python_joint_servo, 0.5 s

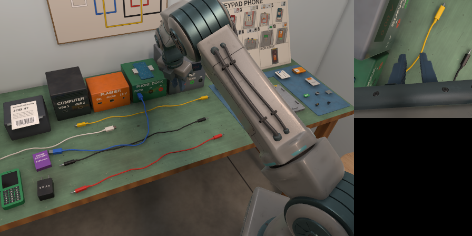R joints 24 57 -29 77 13 44 55, 509 -471 84, -8 -28 -96, -97 23 1, 22. Torso joints 545. Base. Camera 216 328 718, 25 -69 -68, -92 -39 5
arm.servo_j([0.422, 0.992, -0.513, 1.337, 0.224, 0.763, 0.952])
arm.gripper.move(0.022)
torso.move(0.545)
base.move(0.000, 0.000, 0.000)

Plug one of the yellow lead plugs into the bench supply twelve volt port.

arm.servo_j([0.454, 1.071, -0.620, 1.274, 0.287, 0.861, 1.217])
